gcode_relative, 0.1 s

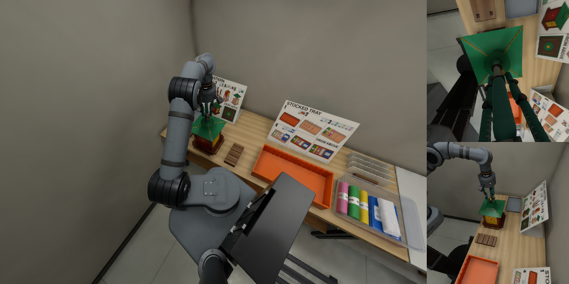R 411 -302 276, 1 0 -100, 71 -70 0, 37. Camera -13 116 882, 37 -42 -83, -75 -67 0

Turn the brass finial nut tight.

G91 G1 X0.0 Y0.0 Z0.0 A0.0 B0.0 C-7.6 S24.9
